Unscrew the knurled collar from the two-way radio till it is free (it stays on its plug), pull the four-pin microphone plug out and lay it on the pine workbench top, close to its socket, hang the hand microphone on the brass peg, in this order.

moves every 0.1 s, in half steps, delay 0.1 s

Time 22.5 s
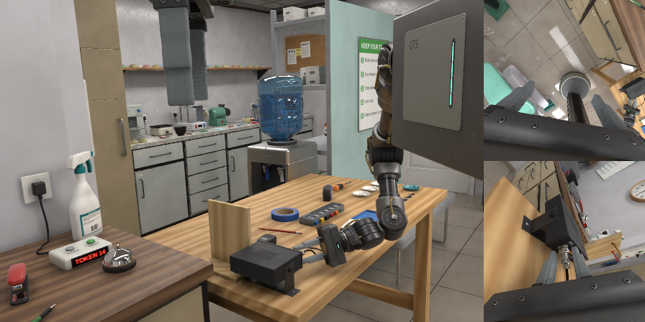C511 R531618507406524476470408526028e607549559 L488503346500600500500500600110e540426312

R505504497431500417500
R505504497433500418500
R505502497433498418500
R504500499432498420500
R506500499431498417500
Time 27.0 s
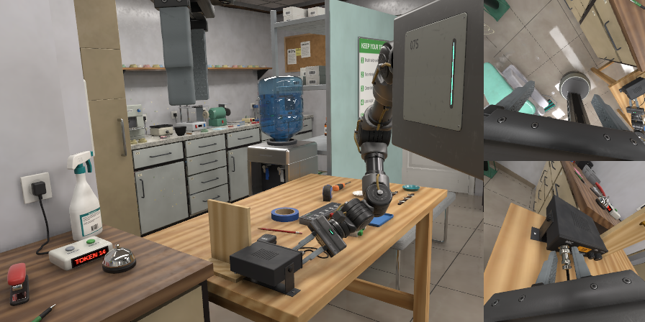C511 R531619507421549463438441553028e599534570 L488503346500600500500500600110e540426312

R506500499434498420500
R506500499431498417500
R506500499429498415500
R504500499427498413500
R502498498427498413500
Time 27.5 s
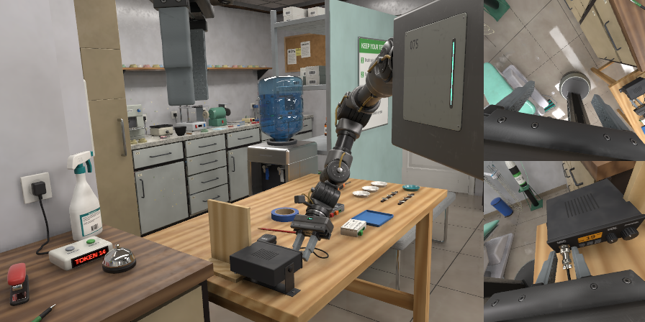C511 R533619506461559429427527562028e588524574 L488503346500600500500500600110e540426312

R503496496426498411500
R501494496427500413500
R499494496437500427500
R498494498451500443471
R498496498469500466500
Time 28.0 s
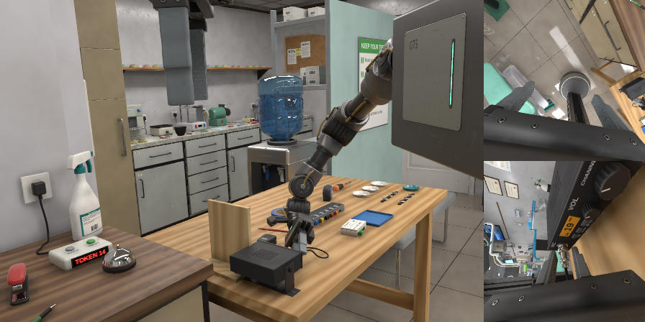C511 R534618506492524403470592526028e574540564 L488503346500600500500500600110e540426312

hold
R498500498
hold
hold
hold
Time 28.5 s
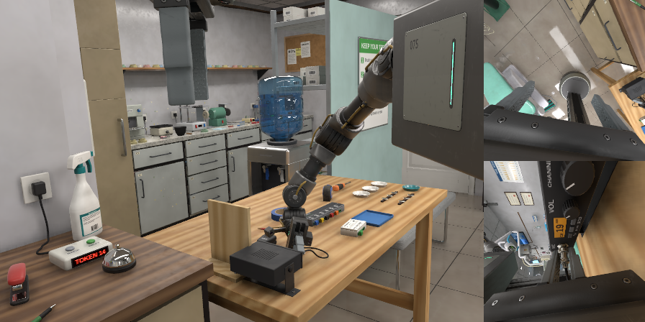C511 R534618506494516401480597517017e571542562 L488503346500600500500500600110e540426312

hold
R498502498515500517500
R498502498531500536500
R498504500547500557500e555442550
R498504500556498568500
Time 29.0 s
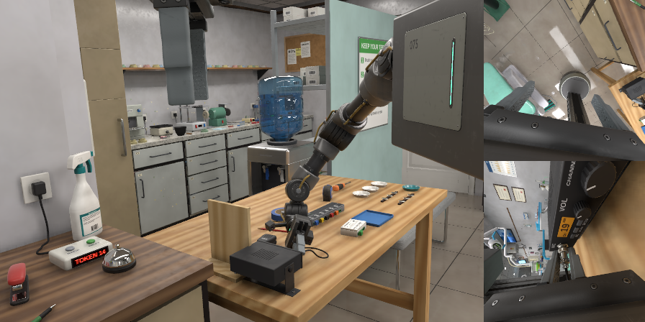C511 R534619506489532406461586533017e578536567 L488503347500600500500500600110e540426312

R498504502561500573500
R496502501563498573500
R496500501562498575500
R496500501562498575500
R496498501560498575500
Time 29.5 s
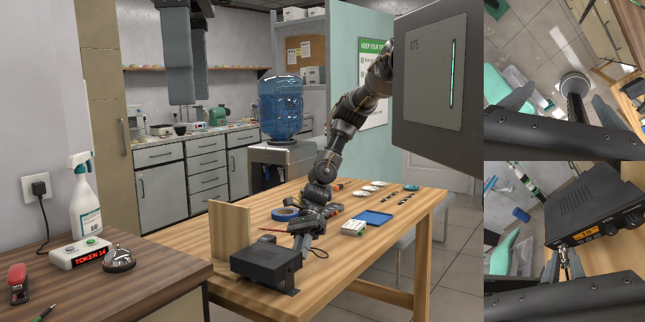C511 R533619507458561433426519564017e590524575 L488503346500600500500500600110e540426312

R496496499559498573500
R496496499557498570500
R496496499557498568500
R498494500559498571500
R498494498561498573500
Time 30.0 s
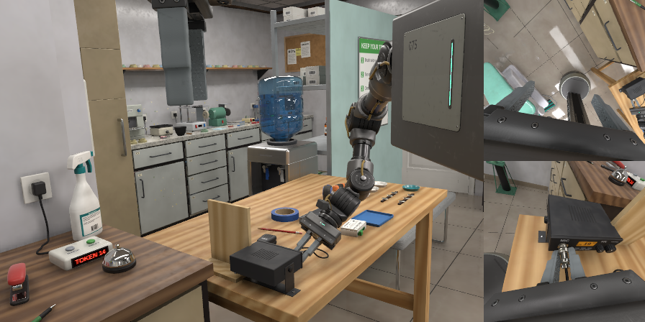C511 R532619508423551463437444554017e601535570 L488503346500600500500500600110e541426312

R498494498562498575500e543596434
R498494498563498573500
R501494496554498564500
R503496494542498550511
R503496494527498531500
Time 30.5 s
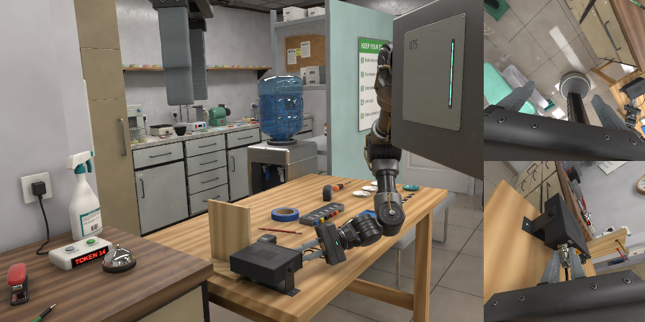C511 R531618508403515479481403516017e609556553 L488503346500600500500500600110e540426312

hold
hold
R500502498496500497500
R500504500483500481500
R500504500466500460500
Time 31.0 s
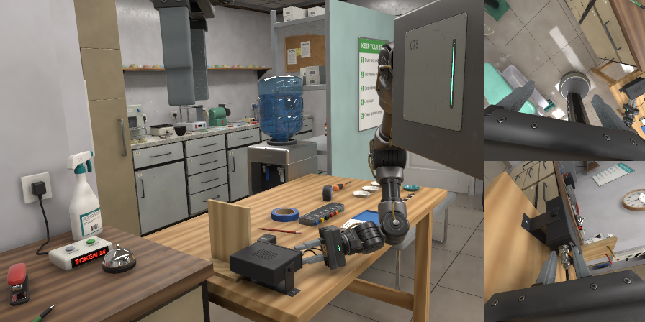C511 R531618507403514479483403515028e610557552 L488503346500600500500500600110e540426312

R500504500448498437500
R502504498436498424500
R502502498432498420500
R505502497433500418500
R505502497433498418500
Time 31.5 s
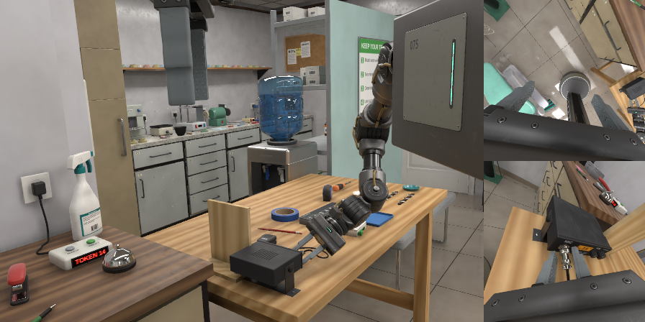C511 R532619507425552460435449556028e600534570 L488503346500600500500500600110e540426312

R505502497432498420500
R504502499433498418500
R506500499431498415500
R506498501429498413500
R504496499426498411500
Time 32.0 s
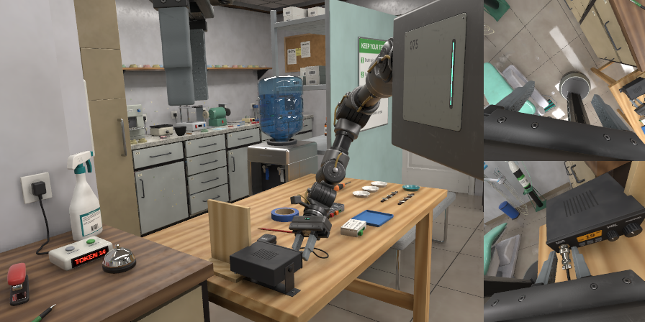C511 R533619506466557425429536560028e589525574 L488503346500600500500500600110e540426312

R502496498425500413500
R501494496429500415500
R501494496438500425500
R496494497451498443471
R496496497469500466500
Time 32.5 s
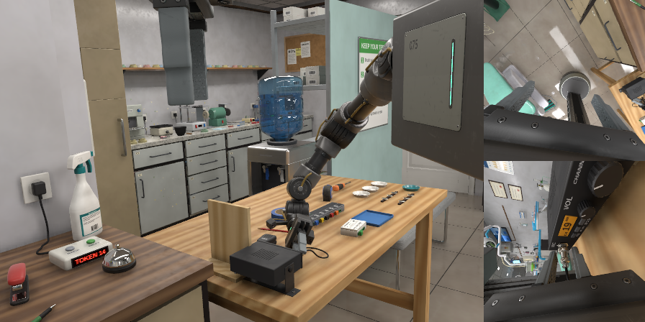C511 R534618506493521403475594522028e574540564 L488503346500600500500500600110e540426312

hold
R500498498496500497500
hold
hold
R500500498502500502500
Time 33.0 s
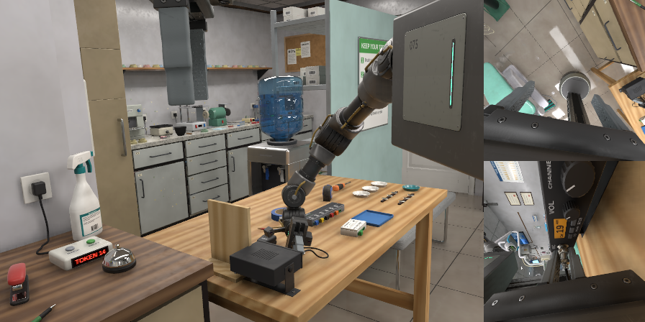C511 R534618506494516401480597517017e571542561 L488503346500600500500500600110e540426312

R500502498515500517500
R500504498531500536500e538460537
R500504500546498554500
R500504500556498566500
R500504502563498573500
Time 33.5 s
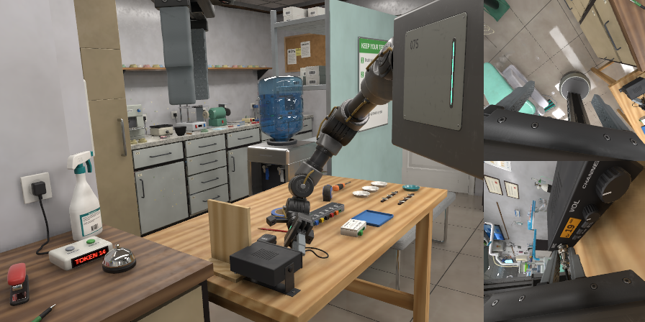C511 R533619506485540409451577542017e581532570 L488503346500600500500500600110e540426312

R498504502562500575500
R498502502562498575500
R498500502563498573500
R498500502561498573500
R498498502559498573500
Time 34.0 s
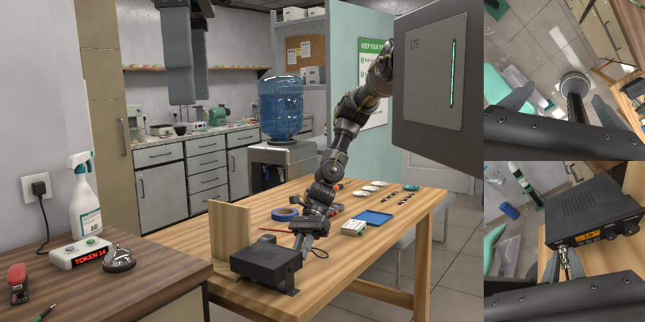C511 R532619507450562439424503565017e592524575 L488503346500600500500500600110e540426312

R498498502559498571500
R498496500557498568500
R498496500559498571500
R498496500561498571500
R498496500563498573500
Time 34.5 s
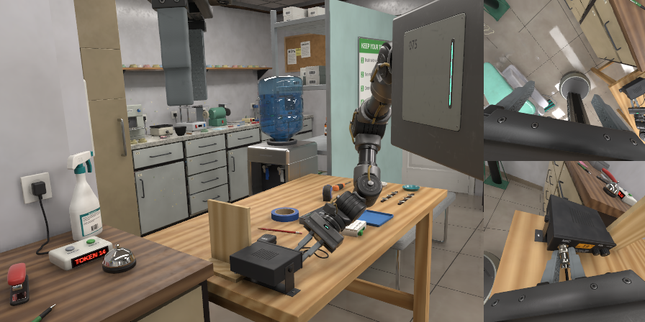C511 R531619508417545467445432547017e604540567 L488503346500600500500500600110e540426312

R500494500563498573500
R500496498556500564500e528584428
R503496496544500550511
R503498496525500531500
hold
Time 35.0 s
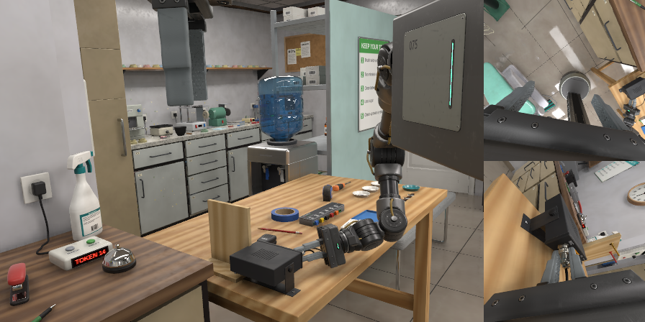C511 R531618508403511479487402512028e611557551 L488503346500600500500500600110e540426312

hold
R500500500499500496500
R500502500485500479500
R500502500466500460500
R500504500447500439500
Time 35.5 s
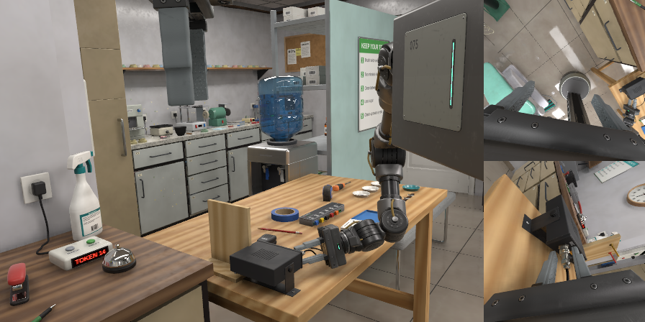C511 R531618507405521478474406522028e610553556 L488503346500600500500500600110e540426312

R502504498436498424500
R502502498431498417500
R502502498431498417500
R503502496434498420500
R505502497434498420500
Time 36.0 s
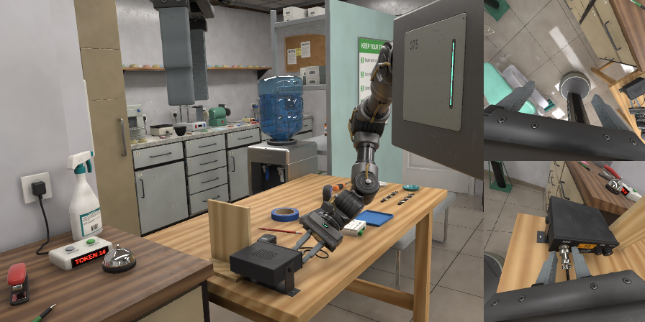C511 R532619507432557454429465561028e597530572 L488503346500600500500500600110e540426312

R507502497433498418500
R506500499429498415500
R504498499427500413500
R504496499428500411500
R502496498427498413500
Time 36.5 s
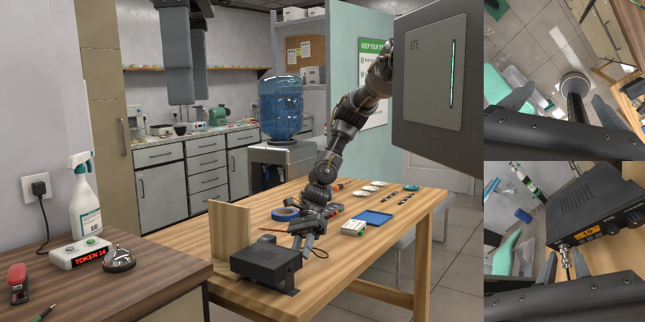C511 R534619506474552419436554555028e587527573 L488503346500600500500500600110e540426312

R500496498427498415500
R499494496437500427500
R499494496451500441471
R498496498469500466500
hold
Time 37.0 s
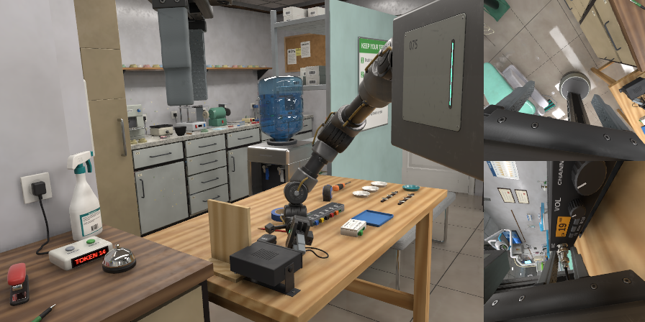C511 R534618506494517402480596518018e572542562 L488503346500600500500500600110e540426312

hold
hold
R496500499500500500500
hold
hold
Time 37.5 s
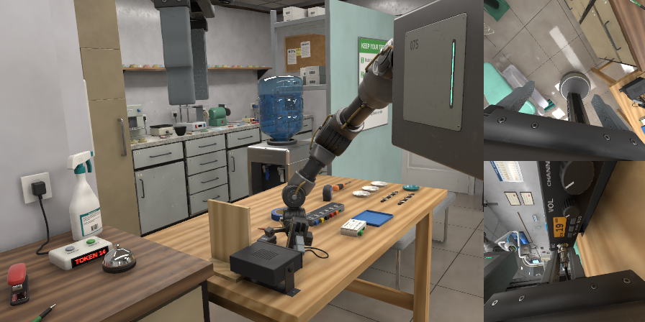C511 R534618506495516401481597517017e571543561 L488503346500600500500500600110e540426312

R498500500515500519500
R498502500530500537500e542460537
R498504500547500557500
R496504499556500568500
R496502501562500575500
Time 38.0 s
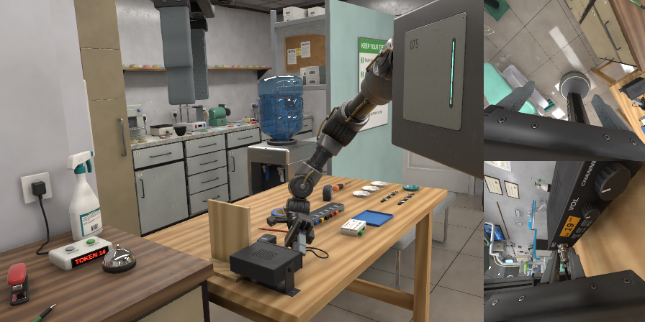C511 R534619506485540409451577542018e582533570 L488503346500600500500500600110e540426312

R496502501562498575500
R496500501562498575500
R496498501562498575500
R496498501560498575500
R496496499561498573500
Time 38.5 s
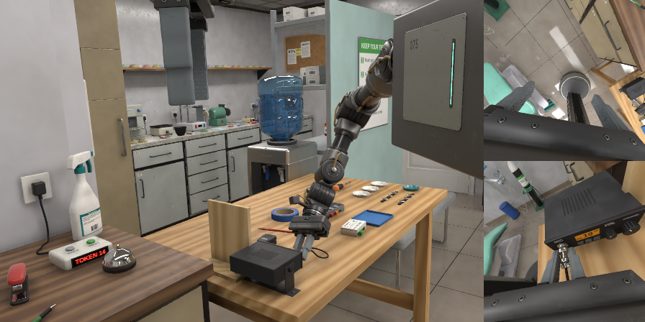C511 R533620507451562439424503565017e593524575 L488503346500600500500500600110e540426312

R496496499559498573500
R496494497557498570500e537562472
R496494497557498570500
R498494498559498571500
R498494498563498573500
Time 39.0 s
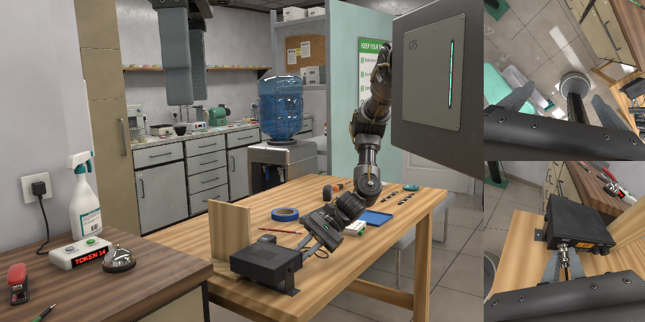C511 R531619508417545467444432548017e603539567 L488503346500600500500500600110e541426312

R501492496563498573500
R501494496556500566500
R503494494544500550511
R503496494526500529500
R503498492510498512500
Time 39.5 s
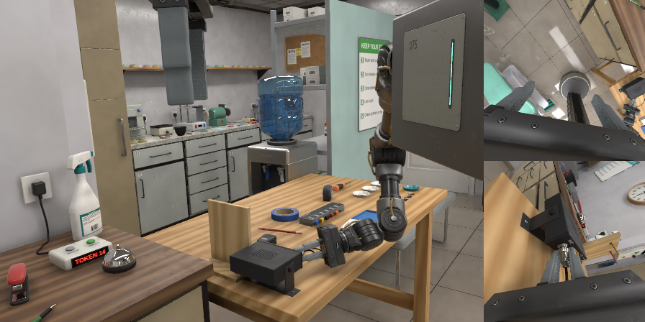C511 R531618508403512479485402512020e611557552 L488503346500600500500500600110e540426312

hold
R500500500498500498500
R500502502485500481500
R500504502466500460500
R500504500447500438500
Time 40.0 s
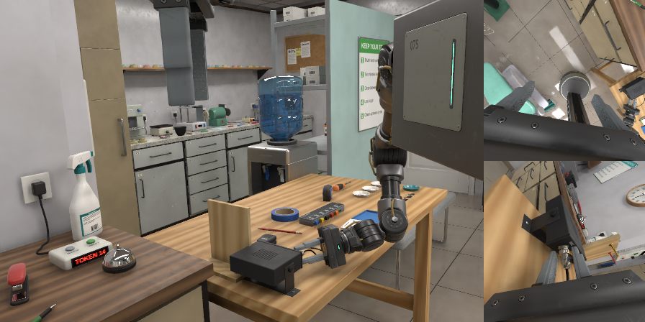C511 R531618508406524476470408526028e610553555 L488503346500600500500500600110e540426312

R502504498436500424500
R503502496431498417500
R505502497431498417500
R505502497433498418500
R506502499433498418500
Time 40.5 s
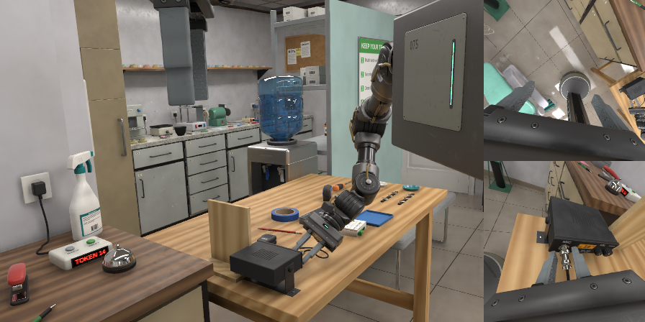C511 R532619506432557454429465561028e598530572 L488503346500600500500500600110e540426312

R506502499433498418500
R506500499431498415500
R504498499429498413500
R504498499425498412500e443538478
R503496496425500413500
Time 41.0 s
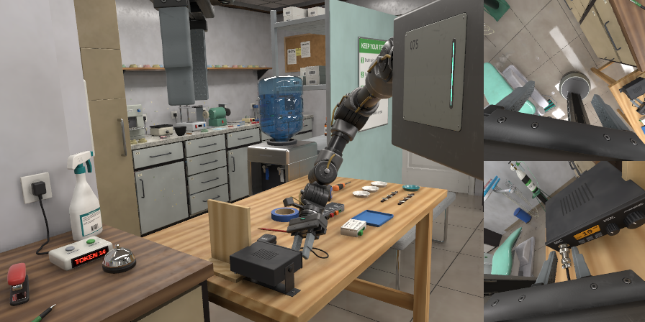C511 R534619506474552419436554555028e587527573 L488503346500600500500500600110e540426312

R501496496427498415500
R501494496438498425500
R498494498451500441471
R498494498471500465500
hold
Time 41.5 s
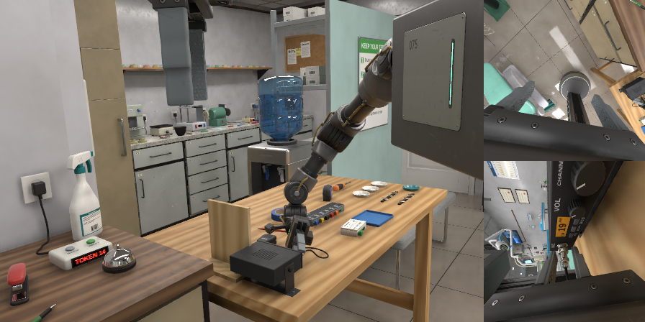C511 R534618506494517402480596518018e572542562 L488503346500600500500500600110e540426312

hold
R498500498501500504500
R498502498513500518500
R498502498529500535500
R498504500546500554500
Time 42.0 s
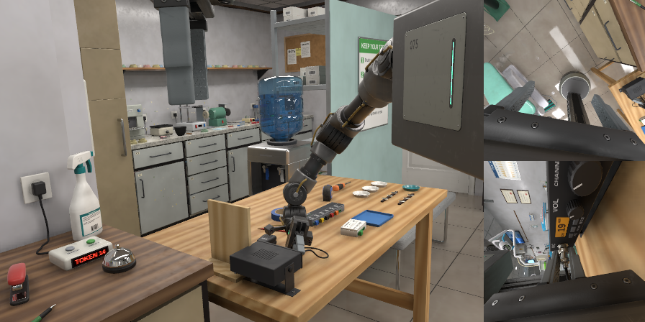C511 R534618506492525403470592526017e575539565 L488503346500600500500500600110e540426312

R498504500556500568500
R498504502561500573500
R498502502562498575500
R496502501562498575500
R496500501560498575500e532472513
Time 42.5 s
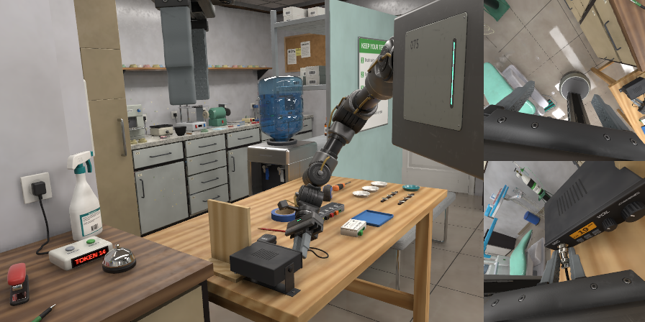C511 R533619506465558426429535561017e590525574 L488503346500600500500500600110e540426312

R496498501561498573500
R496498499561498573500
R496496499559498571500
R496496499557498568500
R496496497557496570500
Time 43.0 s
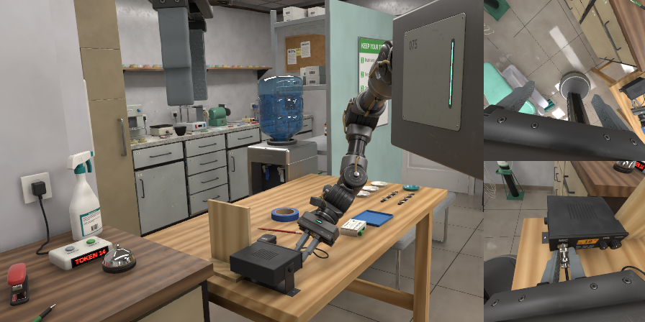C511 R532619508429556458431458559017e599531572 L488503346500600500500500600110e540426312

R498494498559496573500
R498494498562498575500
R498494498563500573500
R501494496556500564500
R501496496544500552511
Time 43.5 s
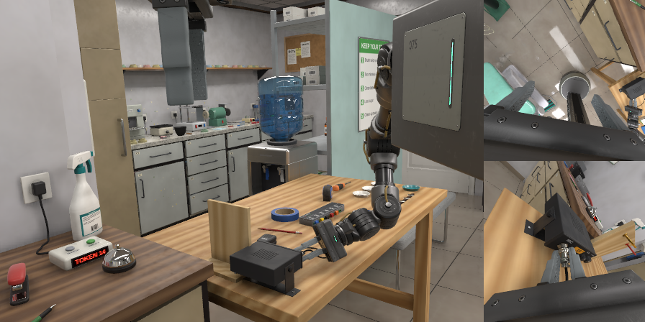C511 R531618508405521478474406522017e611553556 L488503346500600500500500600110e540426312

R503498494525498531500
hold
hold
R500500500499500496500
R500502500483500481500
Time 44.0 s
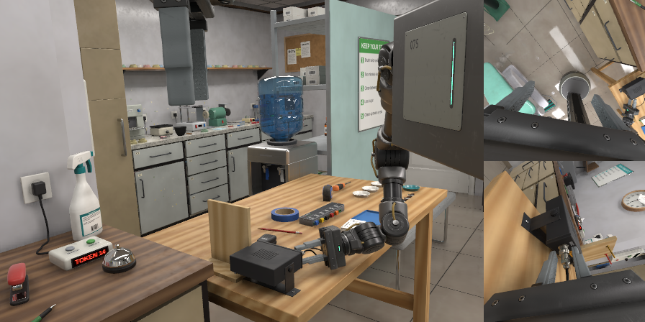C511 R532618508403511479486402512028e612557551 L488503346500600500500500600110e540426311

R500502500466500460500
R500504498447500438500
R502504498436498424500
R502504498431498417500
R502502498433498418500
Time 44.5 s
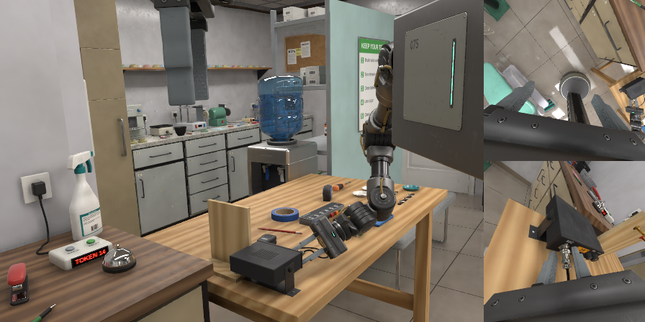C511 R532619507418546466443434549028e604539567 L488503346500600500500500600110e540426312

R505502497435498418500
R505502497432498420500
R506502499431500417500
R506500499429498415500
R504498499427498413500e446510493
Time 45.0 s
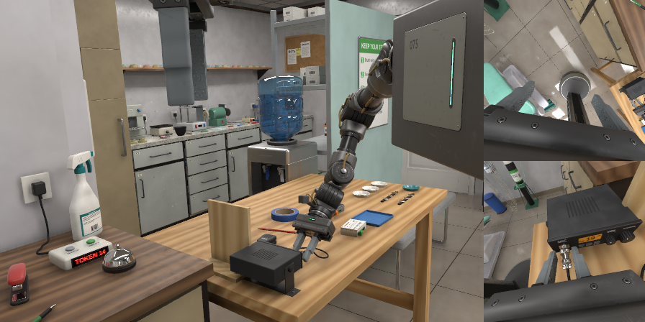C511 R533619506457560432425518564028e592524574 L488503346500600500500500600110e540426312

R502496498428498411500
R502496498428498411500
R503496496427498415500
R501494496437500427500
R497492495451500441471
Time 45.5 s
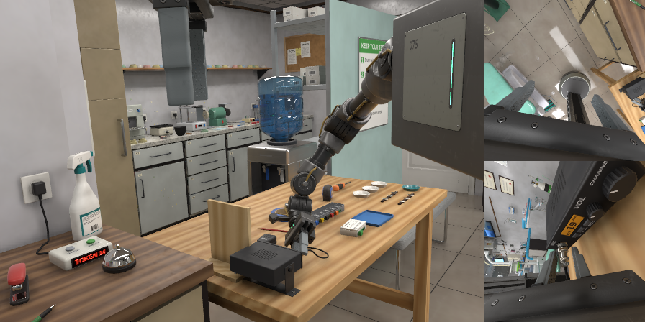C511 R534619506491528404466589529028e577538566 L488503346500600500500500600110e540426312

R496494497471500467500
R496498497486500488500
hold
hold
hold
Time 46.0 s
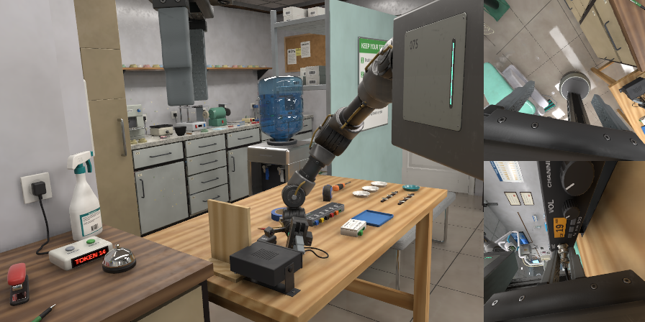C511 R534618506494516401480597517017e571543561 L488503346500600500500500600110e540426312

hold
R500500500500500500500
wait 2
R500502500515500517500
R500502500531500536500
R500504500547500557500
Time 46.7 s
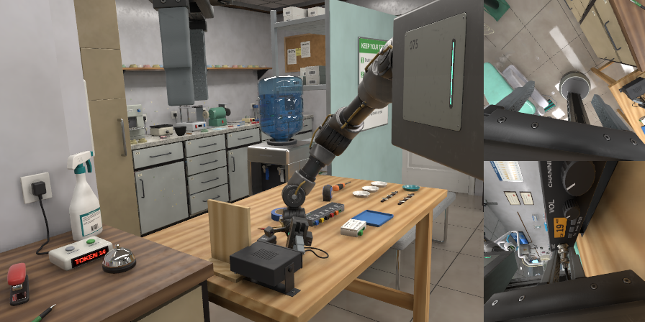C511 R534618506493521403474594523017e576539564 L488503346500600500500500600110e540426312

R500504500556498568500
R498504502563498573500e558432544
R498502502562498575500
R498502502562500575500
R498500502562498575500
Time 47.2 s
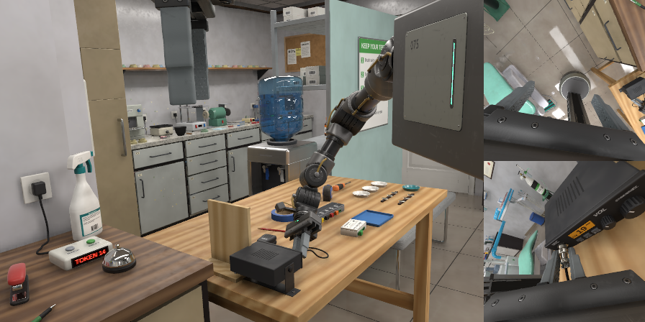C511 R533619506469556423431543559017e590525574 L488503346500600500500500600110e540426312

R498498502561498573500
R498498502559498571500
R498496500557498570500
R498496500557498568500
R498496500559498571500
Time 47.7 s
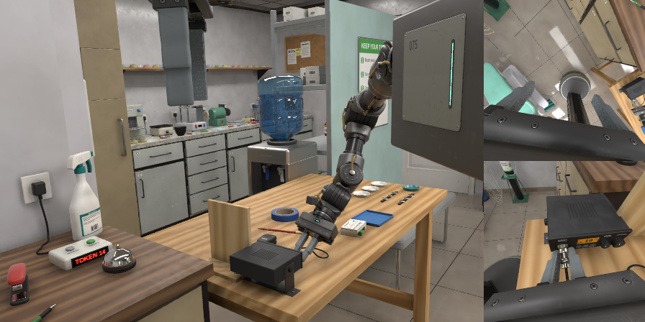C511 R532619507432558454429465561017e600531571 L488503346500600500500500600110e541426312

R498494500561498573500e548588445
R498494498562498575500
R500494498563500573500
R501494496554500564500
R503496496544500550511
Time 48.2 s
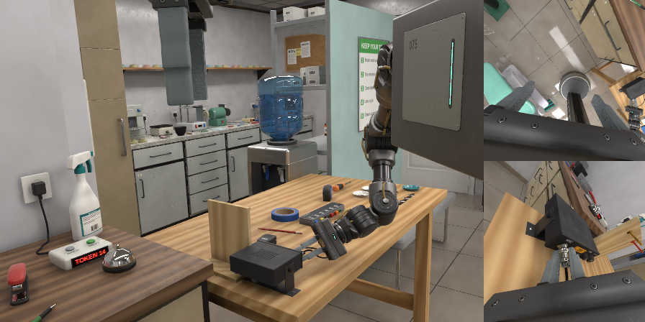C511 R531618508406524476470408526017e611553556 L488503346500600500500500600110e540426312

R503498494526500529500
R503498494510500512500
hold
R500500500498500498500
R500502502487500484500
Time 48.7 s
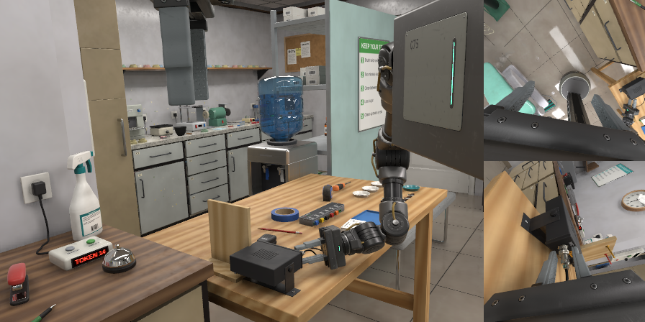C511 R532618507403511479487402512028e613557551 L488503346500600500500500600110e540426312

R500504502473500469500
R500502500459500453500
R502504498451500441500
R502502498446498434500
R502504498444498432500
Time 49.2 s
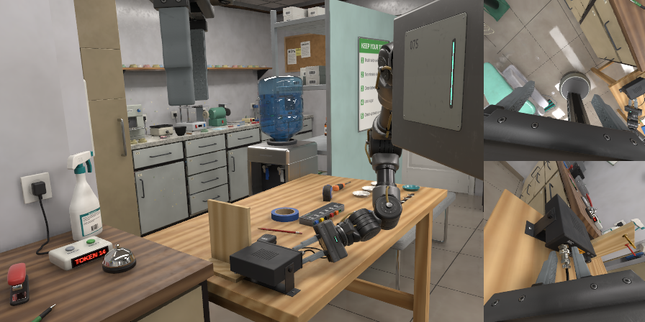C511 R532619507411536472455419539028e607543564 L488503346500600500500500600110e540426312

R502502498446498434500
R505502497448498437500
R504500499447500438500
R504500499447500438500
R502500498446498436500
